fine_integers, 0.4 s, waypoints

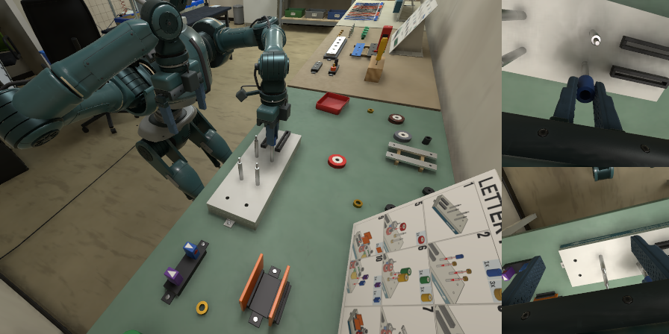R 289 -265 242, 0 0 -100, 0 100 0, 110. L 467 -135 133, 1 0 -100, 0 100 0, 20. Base. Camera 663 -638 542, -34 63 -70, 90 44 -5
28870,-26490,24177,12,31411,42,11000,46741,-13507,13291,-52,31327,58,2047,0,0,0

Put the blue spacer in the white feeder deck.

28815,-26469,24214,11,31411,41,11000,46741,-13507,12491,-64,31329,-143,41,-58,25,-3
